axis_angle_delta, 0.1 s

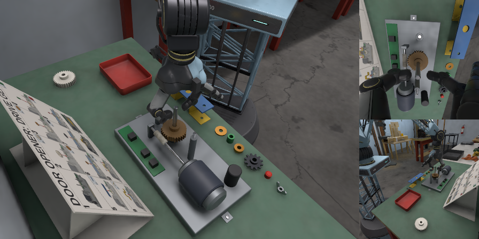R 716 83 145, 0 0 -100, -91 42 0, 33, tips 0 -29 158, 30 125 157, 0 27 160, -30 125 157. Camera 1167 286 676, -61 -26 -75, -46 89 7

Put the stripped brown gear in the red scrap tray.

position: 0.1 -0.1 -3.7; rotation: -0.40 -0.90 -0.17 0.4; gripper: 3.3; thumb: 0.0 -0.1 0.0; index: 0.0 0.0 0.0; middle: 0.0 0.0 0.0; ring: 0.0 0.0 0.0
